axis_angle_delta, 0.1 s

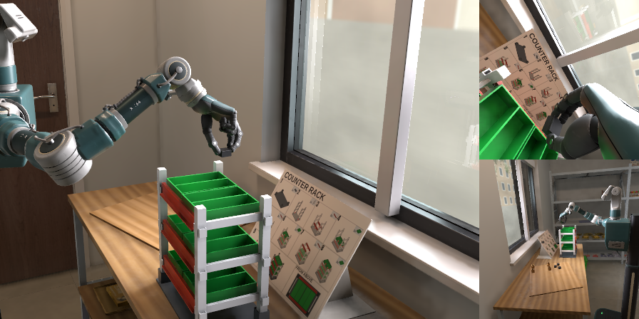R 628 -383 407, 14 -37 -92, 94 34 0, 22, tips 15 27 124, 23 64 126, 6 64 125, -10 43 56, -22 42 51. Base. Camera 394 -1628 776, 21 93 -30, 98 -21 2

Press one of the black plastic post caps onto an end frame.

position: 2.7 -6.0 -0.8; rotation: -0.22 -0.31 -0.93 2.7; gripper: 0.7; thumb: 0.1 1.7 -0.5; index: -0.1 -0.8 -0.2; middle: 0.0 -0.9 -0.3; ring: 0.0 0.0 0.0; little: 0.1 -0.1 0.1
